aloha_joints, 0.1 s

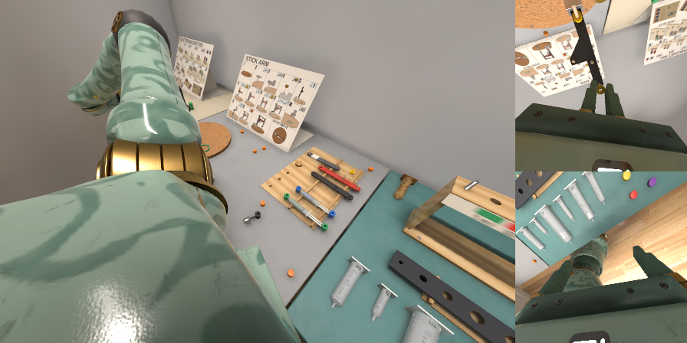R joints 126 58 -75 134 -106 132 -146, 347 -222 256, 0 0 -100, 0 -100 0, 110. L joints -4 112 -120 80 -9 -135 -109, 112 796 208, 87 45 -22, -29 82 50, 16. Torso joints 204. Base. Head 66 46. Camera 160 74 458, 28 64 -72, 91 -41 0
[-0.074, 1.955, -2.094, 1.401, -0.154, -2.354, -1.911, 0.14, 2.200, 1.010, -1.312, 2.343, -1.851, 2.302, -2.551, 1.00, 0.204, 0.000, 0.000, 0.000, 1.151, 0.800]

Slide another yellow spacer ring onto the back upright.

[-0.092, 1.957, -2.072, 1.400, -0.161, -2.338, -1.920, 0.09, 2.200, 1.010, -1.311, 2.343, -1.851, 2.302, -2.550, 1.00, 0.204, 0.000, 0.000, 0.000, 1.151, 0.800]
